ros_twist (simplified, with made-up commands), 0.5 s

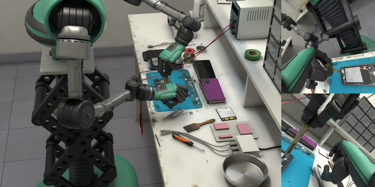R 398 -94 815, 62 1 -79, 79 2 62, 16, tips 17 25 106, 17 68 107, 6 44 74, -10 41 66, -21 39 60. L 357 11 890, 1 -4 -100, 90 44 -1, 5, tips 15 -38 124, 24 -57 125, 6 -58 125, -10 -43 56, -22 -42 51. Base. Camera 75 -1509 1888, 9 81 -58, 99 -12 -1

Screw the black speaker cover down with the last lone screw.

right_twist: {linear: {x: 0.000, y: 0.000, z: 0.000}, angular: {x: 0.00, y: 0.00, z: 0.00}}
right_gripper: {position: 0.016}
right_thumb: {thumb_x: 0.000, thumb_y: 0.000, thumb_z: 0.000}
right_index: {index_x: 0.000, index_y: 0.000, index_z: 0.000}
right_middle: {middle_x: 0.000, middle_y: 0.000, middle_z: 0.000}
right_ring: {ring_x: 0.000, ring_y: 0.000, ring_z: 0.000}
right_little: {little_x: 0.000, little_y: 0.000, little_z: 0.000}
left_twist: {linear: {x: 0.006, y: 0.001, z: 0.000}, angular: {x: 0.00, y: 0.01, z: -1.04}}
left_gripper: {position: 0.000}
left_thumb: {thumb_x: 0.000, thumb_y: 0.000, thumb_z: 0.000}
left_index: {index_x: 0.000, index_y: 0.000, index_z: 0.000}
left_middle: {middle_x: 0.000, middle_y: 0.000, middle_z: 0.000}
left_ring: {ring_x: 0.000, ring_y: 0.000, ring_z: 0.000}
left_little: {little_x: 0.000, little_y: 0.000, little_z: 0.000}
cmd_vel: {linear: {x: 0.000, y: 0.000}, angular: {z: 0.000}}
